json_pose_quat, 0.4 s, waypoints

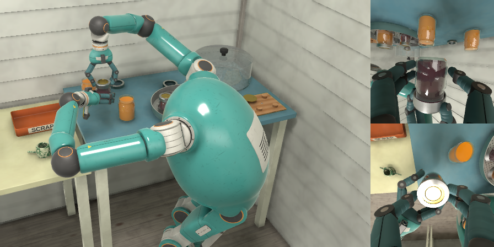R 449 -48 250, 1 -1 -100, -77 -63 0, 54, tips 0 -35 145, 12 36 146, -12 36 146. L 451 -47 192, -9 -93 -35, 100 -10 0, 63, tips 0 40 146, 12 -39 146, -12 -39 146. Base. Camera -235 1318 1058, 20 -81 -55, -96 -27 5
{"right": {"position": [0.449, -0.048, 0.250], "rotation": [0.001, 0.904, -0.428, 0.004], "gripper": 0.054, "thumb": [0.000, -0.035, 0.145], "index": [0.012, 0.036, 0.146], "middle": [-0.012, 0.036, 0.146]}, "left": {"position": [0.451, -0.047, 0.192], "rotation": [0.382, 0.607, 0.552, -0.424], "gripper": 0.063, "thumb": [0.000, 0.040, 0.146], "index": [0.012, -0.039, 0.146], "middle": [-0.012, -0.039, 0.146]}, "base": [0.000, 0.000, 0.000]}

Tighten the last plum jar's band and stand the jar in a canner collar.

{"right": {"gripper": 0.039, "thumb": [0.000, 0.000, 0.132], "index": [0.012, 0.006, 0.138], "middle": [-0.012, 0.008, 0.139]}, "left": {"gripper": 0.039, "thumb": [0.000, 0.007, 0.136], "index": [0.012, -0.013, 0.141], "middle": [-0.012, -0.013, 0.141]}}
